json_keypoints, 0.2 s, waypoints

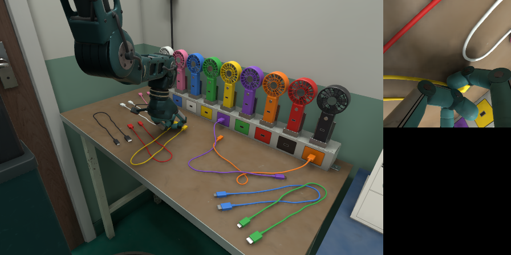R 388 129 -2, 43 7 -90, 89 14 43, 15, tips 0 29 104, 8 5 131, -8 5 132. Base. Camera -111 -419 439, 64 58 -50, 68 -73 1
{"arm": {"points": [336.5, 120.9, 106.7, 371.9, 126.9, -9.2, 403.4, 131.9, 6.1], "thumb": [0.0, 29.4, 104.4], "index": [8.0, 4.6, 131.4], "middle": [-8.1, 4.7, 131.6]}, "base": [0.0, 0.0, 0.000]}

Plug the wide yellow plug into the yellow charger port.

{"arm": {"points": [336.5, 120.9, 110.6, 378.5, 128.0, -2.0, 396.8, 130.9, 6.8], "thumb": [0.0, 29.3, 104.5], "index": [-4.0, -2.4, 119.9], "middle": [3.9, -2.3, 119.9]}}
